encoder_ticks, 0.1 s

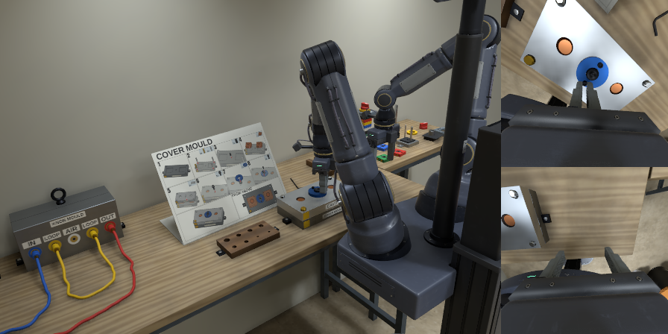R joints -21 10 -2 127 -24 53 34, 319 -158 134, 0 0 -100, 1 -100 0, 77. L joints -32 27 -7 120 -22 44 77, 352 79 90, 0 1 -100, 56 -83 0, 8. Torso joints 526. Base. Camera -566 901 732, 78 -47 -41, -54 -84 -7
1813,2157,2021,3490,1779,2646,2430,77,1679,2359,1969,3411,1796,2551,2930,8,526,0,0,2048

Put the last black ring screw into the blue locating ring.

1813,2158,2021,3489,1779,2647,2429,77,1734,2355,2029,3416,1758,2556,2693,0,526,0,0,2048
